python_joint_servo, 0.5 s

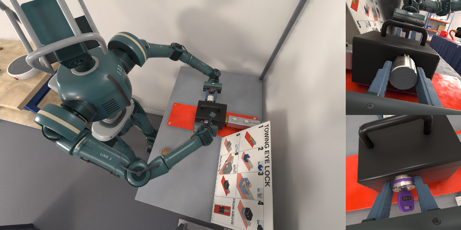R joints 69 5 -86 64 -74 51 -55, 484 151 95, -11 69 -71, 99 17 1, 37. L joints 33 54 -56 51 -14 88 -121, 454 322 87, 18 -98 0, -98 -18 0, 39. Torso joints 485. Base. Camera 547 -286 893, -27 45 -85, 91 41 -7
right.servo_j([1.202, 0.094, -1.503, 1.119, -1.298, 0.893, -0.965])
right.gripper.move(0.037)
left.servo_j([0.583, 0.945, -0.981, 0.897, -0.246, 1.544, -2.104])
left.gripper.move(0.039)
torso.move(0.485)
base.move(0.000, 0.000, 0.000)

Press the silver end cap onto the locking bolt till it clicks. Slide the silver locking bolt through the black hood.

right.servo_j([1.200, 0.089, -1.503, 1.122, -1.300, 0.883, -0.959])
right.gripper.move(0.000)
left.servo_j([0.576, 0.941, -0.978, 0.937, -0.248, 1.504, -2.100])
left.gripper.move(0.000)
